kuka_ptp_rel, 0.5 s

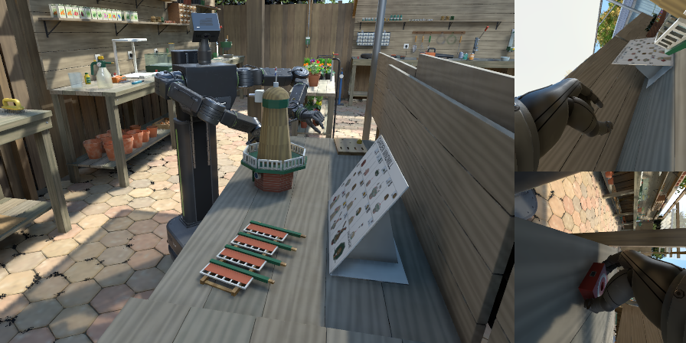R joints 76 -11 -117 94 -65 22 76, 210 253 15, 12 63 -77, -98 19 1, 53, tips 13 8 104, 19 75 105, 5 72 105, -8 34 55, -18 33 50. L joints 95 79 -123 127 -25 -54 95, 538 324 173, 72 22 -66, -70 22 -68, 18, tips 12 -18 105, 13 -60 105, 6 -37 62, -8 -34 56, -18 -33 50. Torso joints 638. Base. Camera 1639 -751 582, -77 51 -38, 55 83 0

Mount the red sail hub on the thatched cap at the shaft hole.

R: GRIP(34.5)
R: SET_thumb({thumb_x 1.2, thumb_y 11.2, thumb_z -2.8})
R: SET_index({index_x -1.3, index_y -8.8, index_z 0.0})
R: SET_middle({middle_x -0.9, middle_y -10.5, middle_z -2.4})
R: SET_ring({ring_x 0.0, ring_y 0.0, ring_z -2.5})
R: SET_little({little_x 0.5, little_y 0.8, little_z -3.1})
